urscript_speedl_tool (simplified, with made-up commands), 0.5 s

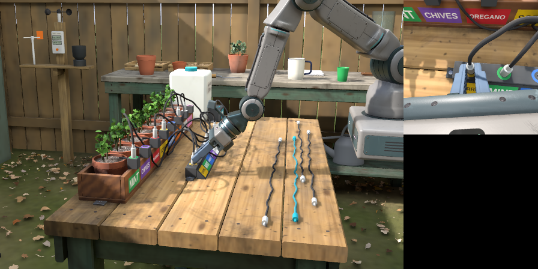R -14 431 1389, -73 69 1, 2 0 100, 12. Base. Camera 487, 0 25 97, 100 -1 0

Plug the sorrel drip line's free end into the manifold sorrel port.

speedl(in_tool([0.016, 0.001, -0.013, 0.01, 0.03, 0.00]), a=5)
rq_move(255)
set_base([0.000, 0.000, 0.000])
